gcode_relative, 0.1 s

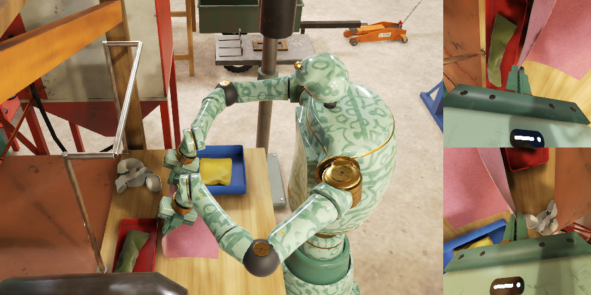R 570 7 134, 41 0 -91, 91 1 41, 2. L 568 220 135, 41 0 -91, -91 0 -41, 2. Base. Camera 403 1072 1235, 0 -75 -66, -100 1 0

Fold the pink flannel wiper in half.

T1 G91 G1 X-6.5 Y0.0 Z-5.1 A0.0 B-0.7 C0.0 S0.0
T2 G91 G1 X-6.4 Y0.4 Z-5.8 A-0.1 B-0.8 C0.1 S0.0
